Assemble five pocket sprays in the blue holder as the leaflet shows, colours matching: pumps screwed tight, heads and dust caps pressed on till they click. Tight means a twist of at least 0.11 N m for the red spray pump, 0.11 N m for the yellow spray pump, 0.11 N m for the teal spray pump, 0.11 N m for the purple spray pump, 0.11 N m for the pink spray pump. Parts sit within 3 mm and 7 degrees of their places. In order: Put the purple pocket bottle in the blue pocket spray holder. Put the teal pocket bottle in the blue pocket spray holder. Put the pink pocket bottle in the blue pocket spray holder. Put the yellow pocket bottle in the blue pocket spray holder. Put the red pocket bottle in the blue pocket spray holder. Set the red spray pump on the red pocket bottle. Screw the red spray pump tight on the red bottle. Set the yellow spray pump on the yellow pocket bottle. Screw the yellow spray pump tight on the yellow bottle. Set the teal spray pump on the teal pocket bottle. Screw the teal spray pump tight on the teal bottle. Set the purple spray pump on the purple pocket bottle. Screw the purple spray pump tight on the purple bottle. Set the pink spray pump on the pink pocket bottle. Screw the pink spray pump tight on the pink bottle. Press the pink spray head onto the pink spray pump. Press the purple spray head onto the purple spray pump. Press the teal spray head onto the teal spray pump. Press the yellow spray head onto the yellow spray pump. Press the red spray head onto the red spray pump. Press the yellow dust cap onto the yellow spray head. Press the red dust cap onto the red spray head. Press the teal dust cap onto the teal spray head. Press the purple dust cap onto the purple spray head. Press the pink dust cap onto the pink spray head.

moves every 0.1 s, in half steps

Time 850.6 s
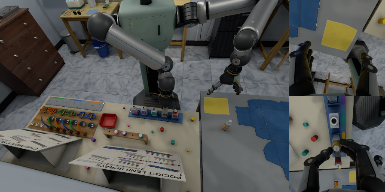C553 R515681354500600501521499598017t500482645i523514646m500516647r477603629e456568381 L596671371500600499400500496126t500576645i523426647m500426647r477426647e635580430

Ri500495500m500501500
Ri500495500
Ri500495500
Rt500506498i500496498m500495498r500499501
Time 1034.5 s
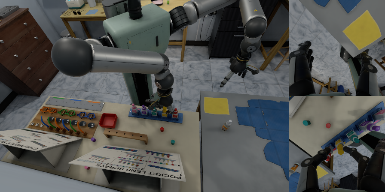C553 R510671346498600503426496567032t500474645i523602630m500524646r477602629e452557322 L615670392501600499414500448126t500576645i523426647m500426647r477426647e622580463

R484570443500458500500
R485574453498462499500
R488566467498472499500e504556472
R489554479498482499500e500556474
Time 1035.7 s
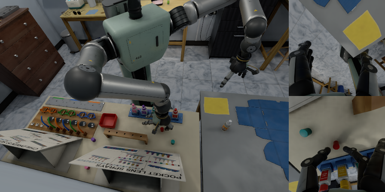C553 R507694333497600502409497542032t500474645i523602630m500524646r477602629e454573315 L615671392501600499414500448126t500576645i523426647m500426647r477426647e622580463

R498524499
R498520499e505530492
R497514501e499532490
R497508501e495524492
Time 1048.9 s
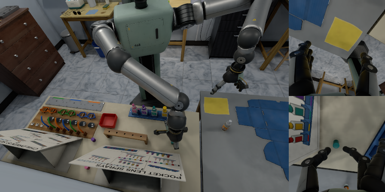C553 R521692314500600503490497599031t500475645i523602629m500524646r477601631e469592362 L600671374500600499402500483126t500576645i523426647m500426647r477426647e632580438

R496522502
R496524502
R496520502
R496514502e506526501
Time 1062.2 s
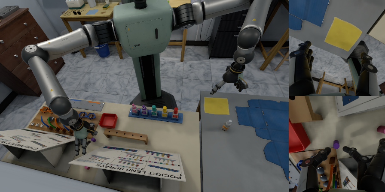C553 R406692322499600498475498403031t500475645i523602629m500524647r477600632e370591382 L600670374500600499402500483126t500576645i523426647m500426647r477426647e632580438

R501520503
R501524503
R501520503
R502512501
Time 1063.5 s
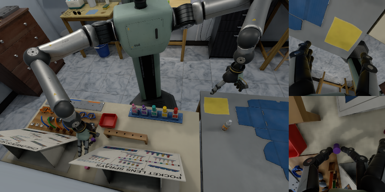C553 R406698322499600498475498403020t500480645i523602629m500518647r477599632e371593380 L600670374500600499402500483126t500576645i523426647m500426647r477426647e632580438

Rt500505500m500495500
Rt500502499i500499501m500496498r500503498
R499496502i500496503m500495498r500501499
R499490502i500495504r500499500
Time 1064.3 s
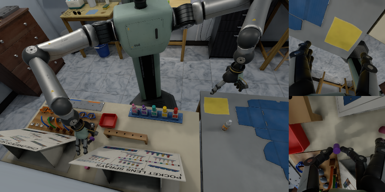C553 R406693322499600498475497403018t500481645i523597634m500516647r477596635e370592382 L600670374501600499402500483126t500576645i523426647m500426647r477426647e632580438

R499486502
hold
R501496503i500500499
R501498503
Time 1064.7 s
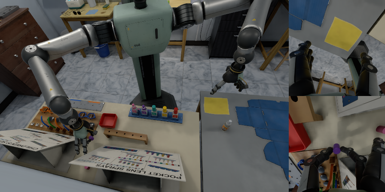C553 R406691322499600498475498403018t500481645i523594636m500516647r477593636e370591382 L600670374500600499402500483126t500576645i523426647m500426647r477426647e632580438

Ri500500499
R501496503500498500500i500499501
R501488513500492500500
R507478523498486499500
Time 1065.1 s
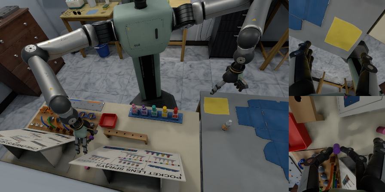C553 R406690323499600498478498403018t500481645i523594636m500516647r477593636e369591383 L600671374501600499402500483126t500576645i523426647m500426647r477426647e632580438

R524464536498470499500
R543456548500452500500
R557454548500440500500e501474506
R564458545502432501500e509470496
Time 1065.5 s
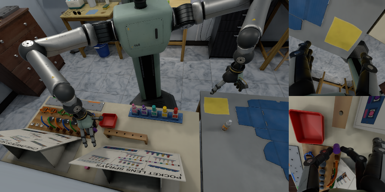C553 R414682332501600497510497401018t500481645i523593637m500516647r477593636e367587386 L600670374501600499402500483126t500576645i523426647m500426647r477426647e632580438

R567464540502428501500e517472487
R568468538502426501500e523474482
R566472534500426500500e523478482
R565474531500426500500e527476479
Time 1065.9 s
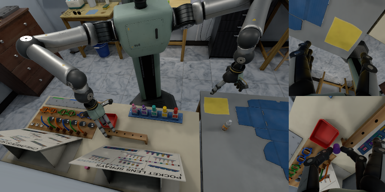C553 R429675340501600497561497421018t500481645i523593637m500516647r477593636e371581384 L600671374501600499402500483126t500576645i523426647m500426647r477426647e632580437

R564476530500424500500e534474476
R565476529501424498500
R569478529501424498500
R569480529500426500500
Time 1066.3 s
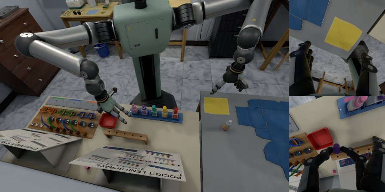C553 R443670346503600499594497467018t500481645i523593637m500516647r477593636e378576379 L600671374501600499402500483126t500576645i523426647m500426647r477426647e632580437

R572482528500426500500e552472469
R574482529500426500500e558470470
R578484530500428500500e561472470
R580486531501432498500e568478470
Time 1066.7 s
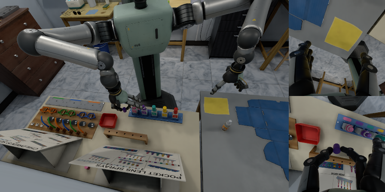C553 R460666352503600500598497522018t500481645i523593637m500516647r477593636e390570372 L600671374501600499402500483126t500576645i523426647m500426647r477426647e632580438

R584492531501438498500e574480468
R584498531500446500500
R575506528500466500500
R559512523501486498500
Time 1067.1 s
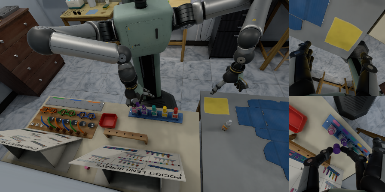C553 R478666359502600502582497557018t500481645i523593637m500516647r477593636e407567366 L601671374500600499402500483126t500576645i523426647m500426647r477426647e632580437

R535514515
R515512510
R504506505
hold
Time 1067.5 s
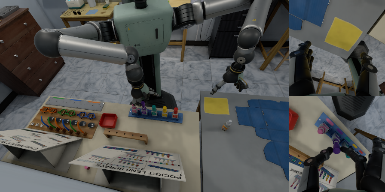C553 R483669361503600502581497558018t500481645i523593637m500516647r477593636e412568363 L600671374500600499402500483126t500576645i523426647m500426647r477426647e632580437

hold
R497504501t500505499m500492497
R494508501t500515494i500499500m500478489r500499501
R494512501t500525488i500496502m500464478r500496503
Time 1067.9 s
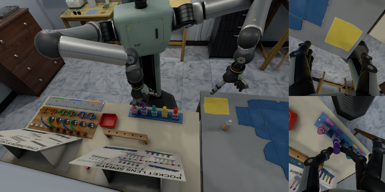C553 R483670361503600502581496558015t500482644i523592637m500515646r477593637e412569363 L601671374500600499402500483126t500576645i523426647m500426647r477426647e632580438

R497514501t500531483i500493504m500457471r500493504
R499516502t500525487i500493504m500464478r500493504
R499516502t500519491i500493504m500471485r500493504
R497514501t500513495i500493504m500480491r500493504
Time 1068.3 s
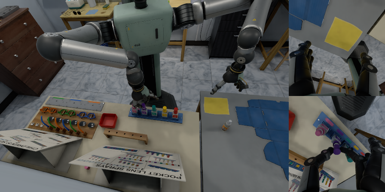C553 R483674361503600502581496558014t500483644i523584642m500515646r477585642e413571362 L601671374500600499402500483126t500576645i523426647m500426647r477426647e632580438

R497512501i500494503m500479491r500493504
R499512502i500494503r500494503
R499512502
R497510501
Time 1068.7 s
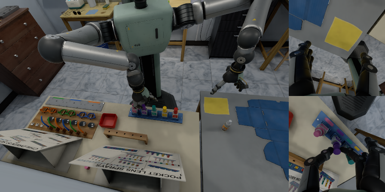C553 R483676361503600502581496558014t500483644i523578645m500515646r477578645e413573361 L600670374500600499402500483126t500576645i523426647m500426647r477426647e632580438

R496514502t500517493m500474487
Rt500520491m500470484
Rt500522489m500466481
R499502502t500525487m500463477e502496501
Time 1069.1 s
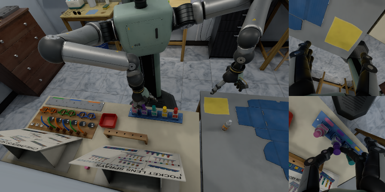C553 R483676361503600502581496558013t500484644i523577645m500515645r477578645e413573361 L600671374500600499402500483126t500576645i523426647m500426647r477426647e632580437

R499496502t500528485m500459473e501492503
R499492502t500529484m500457471
R499490502
R498492503t500524488i500499501m500463478r500498501
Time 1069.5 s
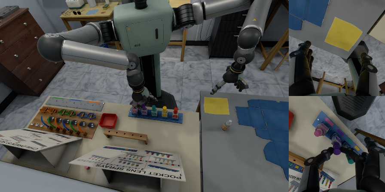C553 R483675361503600502581496558013t500484644i523577645m500514645r477578645e413572362 L601671374500600499402500483126t500576645i523426647m500426647r477426647e632580438

Rt500518492i500496502m500471485r500496502
Rt500513495m500479491
R497498501i500499500r500499500
Rt500513495i500501499r500501499
R499504502
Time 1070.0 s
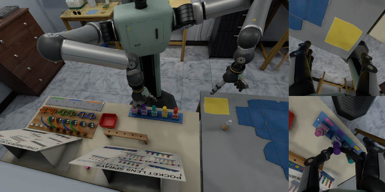C553 R483675361503600502581496558014t500483644i523575646m500515646r477575646e413571362 L600671374500600499402500483126t500576645i523426647m500426647r477426647e632580438

R499510502t500511496i500502499m500483493
Rt500504499i500500501m500493498
Rt500499500i500499501m500500501r500499501
Rm500501500
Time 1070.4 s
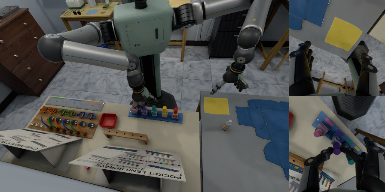C553 R483676361503600502581496558016t500482644i523576646m500516646r477576646e413572362 L600671374500600499402500483126t500576645i523426647m500426647r477426647e632580438

Rt500499500
Rm500500499
Rt500498500m500502500
Rt500494500i500508496m500506500r500508496
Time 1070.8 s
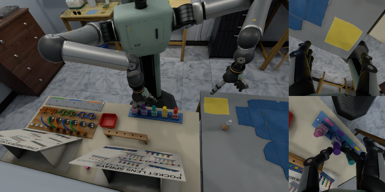C553 R483676361503600502581496558019t500481644i523575647m500518646r477575647e413572362 L600671374500600499402500483126t500576645i523426647m500426647r477426647e632580438

Rt500493500i500514493m500506500r500517491
Rt500496500i500517491m500504500r500519489
Ri500515490r500517489
Ri500512492r500511492
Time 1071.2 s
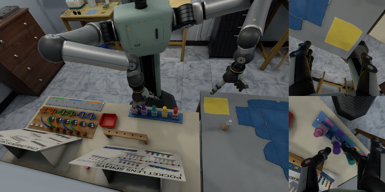C553 R483676361503600502581496558030t500475645i523592638m500523646r477594636e413572362 L600671374500600499402500483126t500576645i523426647m500426647r477426647e632580438

Ri500510492r500508494
Ri500507494r500505496
hold
R496498502t500499500i500502498m500501500
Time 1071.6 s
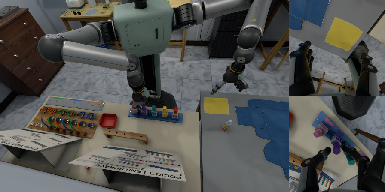C553 R483676361503600502581496558030t500475645i523601630m500523646r477602630e413572362 L600671374500600499402500483126t500576645i523426647m500426647r477426647e632580438

R489492510500498500500
R481484519500496500500
R459468531498492499500
R438456539500488500500
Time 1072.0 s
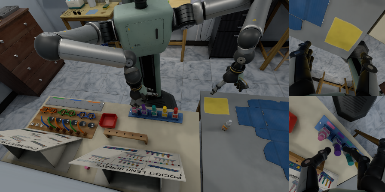C553 R480674363503600502580496560031t500475645i523602629m500524646r477602630e408570364 L601671374500600499402500483126t500576645i523426647m500426647r477426647e632580438

R418452529499482502500e422472546
R409456509499480502500e415478553
R408466485499478502500e415494553
R407476463499476502500e422506550
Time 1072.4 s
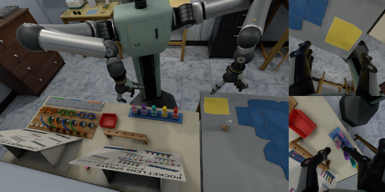C553 R460663366502600501570498572032t500474645i523602629m500524646r477602629e389566375 L600670374500600499402500483126t500576645i523426647m500426647r477426647e632580438

R412488445498474503500e441512538
R418494435498474503500e456514529
R427500428498474503500e472514518
R430506423498472503500e482514510
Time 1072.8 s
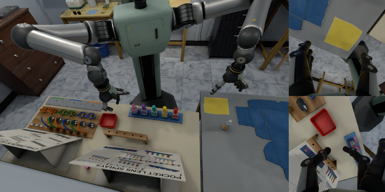C553 R443662352501600501554499584032t500474645i523602629m500524646r477602629e378569382 L600671374500600499402500483126t500576645i523426647m500426647r477426647e632580438

R435510419498470503500e493512500
R438514419496470502500e498510496
R442518419496472502500
R444520416496472502500
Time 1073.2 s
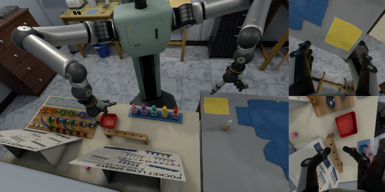C553 R429665334500600500535500594032t500474645i523602629m500524646r477602629e377572382 L600670374500600499402500483126t500576645i523426647m500426647r477426647e632580438

R446522412494472501500
R449526412494474501500
R451528413494474501500
R455530413494476501500
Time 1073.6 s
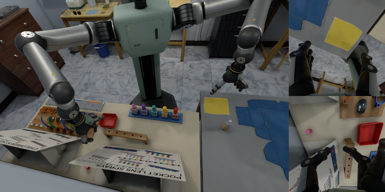C553 R418671315500600497515502599032t500474645i523602629m500524646r477602629e381575377 L600671374501600499402500483126t500576645i523426647m500426647r477426647e632580438

R456536411496478502500e539536456
R459540415496480502500e541550453
R464548418497484501500e546560453
R467552425497488501500e556562452
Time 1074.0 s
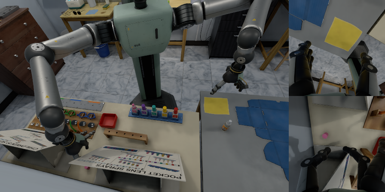C553 R409680296500600496501504600032t500474645i523602629m500524646r477602629e390584368 L600671374501600499402500483126t500576645i523426647m500426647r477426647e632580438

R476554440
R486550458497498501500
R496536481
R499524494e511534490
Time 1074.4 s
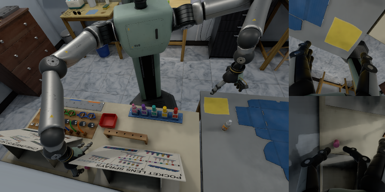C553 R405690286500600496498504600032t500474645i523602629m500524646r477602629e399594361 L600671374500600499402500483126t500576645i523426647m500426647r477426647e632580438

R500512500e506524494
hold
hold
hold
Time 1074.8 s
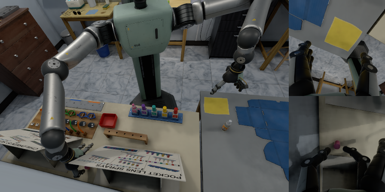C553 R405692286500600495498505600032t500474645i523602629m500524646r477602629e399596361 L600671374500600499402500483126t500576645i523426647m500426647r477426647e632580438

R501498503
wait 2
R501498506
hold
R501498503
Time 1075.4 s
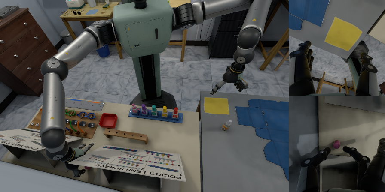C553 R406692286500600495498505600032t500474645i523602629m500524646r477602629e398596361 L600671374500600499402500483126t500576645i523426647m500426647r477426647e632580438

hold
hold
R498510503
R498522503
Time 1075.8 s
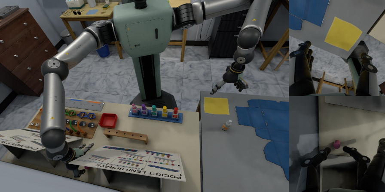C553 R406693286500600495498505600032t500474645i523602629m500524646r477602629e399597361 L600671374500600499402500483126t500576645i523426647m500426647r477426647e632580438

R499526502
R500522500
R499514502
R500506504
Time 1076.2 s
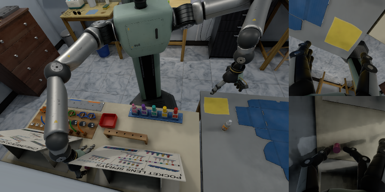C553 R405698286500600495498505600032t500474645i523602629m500524646r477602629e400600360 L600671374500600499402500483126t500576645i523426647m500426647r477426647e632580438

R500502504
hold
Rt500501500m500499500
Rt500504500m500496500
hold
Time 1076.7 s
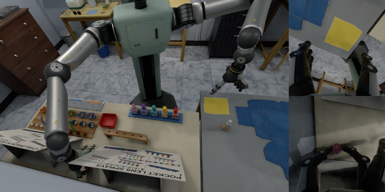C553 R405698286500600495498505600030t500475645i523602629m500523646r477602629e400600360 L600671374500600499402500483126t500576645i523426647m500426647r477426647e632580438

Rt500504500m500496500
Rt500504500m500496500
Rt500504500m500496500
Rt500504500m500496500
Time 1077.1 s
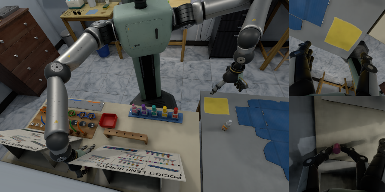C553 R406698286500600495498505600020t500480645i523602629m500518646r477602629e400600360 L600671374500600499402500483126t500576645i523426647m500426647r477426647e632580438

Rt500504500m500496500
Rt500501500m500498500
Rt500501499i500497503m500496498r500498501
R501498503t500503499i500496503m500494498r500497503
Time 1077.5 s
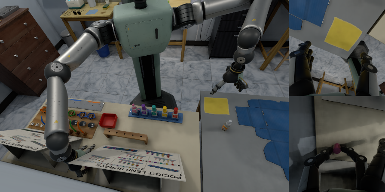C553 R406698286500600495498505600018t500481645i523602630m500517647r477602630e400600360 L600671374500600499402500483126t500576645i523426647m500426647r477426647e632580438

R501490503i500495504r500495504
R501480503i500494505m500496499r500494505
R498470503
R498468503
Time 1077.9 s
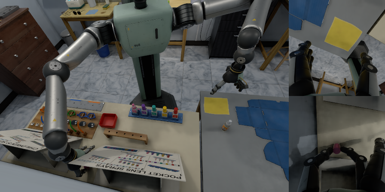C553 R406695286500600495498505600017t500482645i523596635m500516647r477596635e399598361 L600671374500600499402500483126t500576645i523426647m500426647r477426647e632580438

R499474502
R501486503
hold
hold
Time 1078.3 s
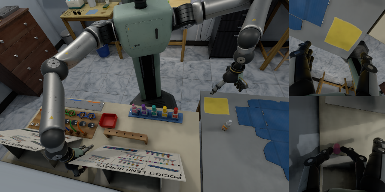C553 R406691286500600495498505600017t500482645i523594636m500516647r477595636e399596361 L600671374500600499402500483126t500576645i523426647m500426647r477426647e632580438

hold
R501484513
R507468523
R512444541
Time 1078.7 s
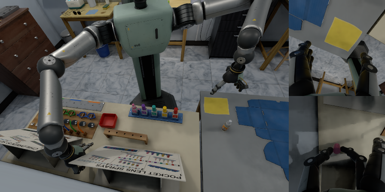C553 R407687289500600495498505600017t500482645i523594636m500516647r477595636e396594363 L600671374500600499402500483126t500576645i523426647m500426647r477426647e632580438

R519428557
R533428572
R547442579e458462537
R559454584e470460533
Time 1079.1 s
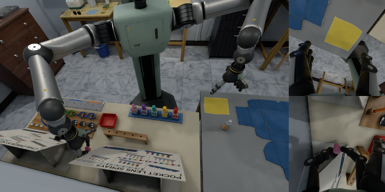C553 R415673304500600494498506600017t500482645i523594636m500516647r477595636e383585372 L600670374500600499402500483126t500576645i523426647m500426647r477426647e632580438

R566464586e479466527
R569474586e486468522
R573480588e498466515
R574484589503498499500
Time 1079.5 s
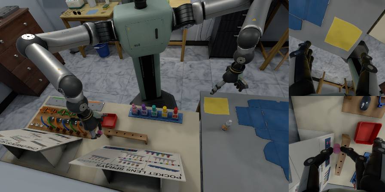C553 R430668323500600494498506600017t500482645i523594636m500516647r477595636e380577377 L600671374500600499402500483126t500576645i523426647m500426647r477426647e632580438

R575486587
R575490584506496499500e520476494
R573492583506494499500e531466491
R575496584506494499500e535472486
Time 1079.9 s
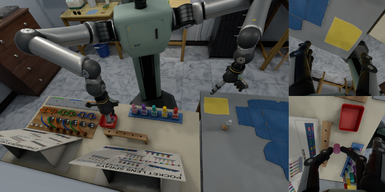C553 R446666341500600496494504600017t500482645i523594636m500516647r477595636e383572377 L600671374500600499402500483126t500576645i523426647m500426647r477426647e632580438

R578498586506494499500
R574502582506494499500
R572504578506496499500
R562508567
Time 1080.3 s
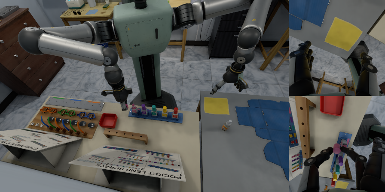C553 R461666358500600499491501600017t500482645i523594636m500516647r477595636e392569372 L600671374500600499402500483126t500576645i523426647m500426647r477426647e632580438

R550508552503498499500
R530510535
R517510522
R505506510
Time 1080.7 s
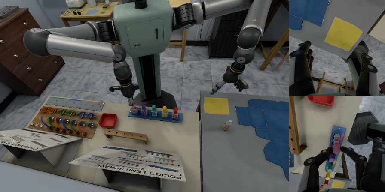C553 R468669365500600500490500600017t500482645i523594636m500516647r477595636e399569368 L600671374500600499402500483126t500576645i523426647m500426647r477426647e632580438

Re504496500
hold
hold
hold
hold
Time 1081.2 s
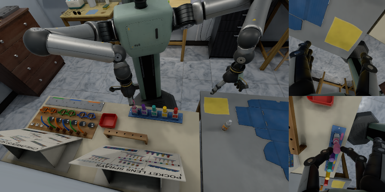C553 R468669365500600500490500600017t500482645i523594636m500516647r477595636e399568368 L600671374500600499402500483126t500576645i523426647m500426647r477426647e632580438

R498500499
R497500498
hold
hold
hold
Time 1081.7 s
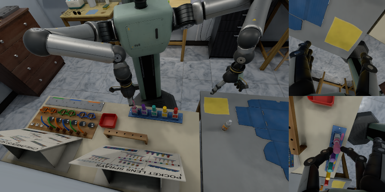C553 R467669364500600501490499600017t500482645i523594636m500516647r477595636e399568368 L600671374500600499402500483126t500576645i523426647m500426647r477426647e632580438

R499502502t500510497m500484494r500499500
R497506501t500520491i500498501m500469484r500498501
R497510501t500530484i500496503m500457471r500495503
R498514503t500531482i500494504m500456469r500493504
